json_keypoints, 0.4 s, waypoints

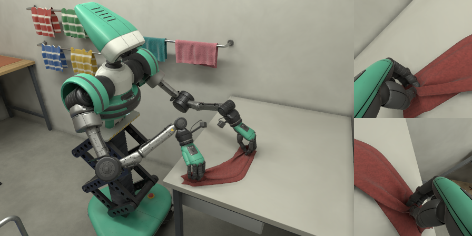R 519 -122 219, 1 -1 -100, 82 -57 2, 0, tips 12 50 119, 22 55 125, 4 60 126, -13 52 122, -28 54 110. L 656 114 216, 1 0 -100, -100 9 -1, 0, tips 12 -50 119, 22 -57 125, 4 -60 126, -12 -52 122, -27 -53 109. Base. Camera 844 -901 976, -40 77 -50, 89 45 -4
{"right": {"points": [517.3, -121.2, 339.0, 510.9, -116.7, 218.8, 527.3, -128.2, 219.2], "thumb": [12.0, 50.0, 119.5], "index": [21.6, 54.6, 124.5], "middle": [4.3, 59.8, 125.7], "ring": [-12.6, 51.7, 122.0], "little": [-27.6, 53.5, 109.7]}, "left": {"points": [654.6, 113.7, 335.6, 646.3, 115.1, 215.5, 666.2, 113.3, 215.8], "thumb": [12.3, -50.1, 119.4], "index": [22.5, -57.5, 125.3], "middle": [3.6, -59.6, 126.1], "ring": [-12.3, -51.9, 122.1], "little": [-27.0, -53.1, 109.3]}, "base": [0.0, 0.0, 0.000]}

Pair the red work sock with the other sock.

{"right": {"points": [521.5, -122.6, 338.0, 515.1, -118.2, 217.9, 531.5, -129.6, 218.2], "thumb": [20.0, 74.4, 104.4], "index": [19.6, 36.1, 115.9], "middle": [4.7, 46.5, 119.8], "ring": [-12.6, 51.9, 122.0], "little": [-27.5, 54.0, 109.7]}, "left": {"points": [658.6, 112.0, 335.1, 650.2, 113.5, 215.0, 670.3, 111.7, 215.2], "thumb": [19.8, -74.6, 104.9], "index": [19.5, -36.0, 115.8], "middle": [4.7, -46.0, 119.4], "ring": [-12.3, -52.2, 122.1], "little": [-27.5, -54.1, 109.3]}}
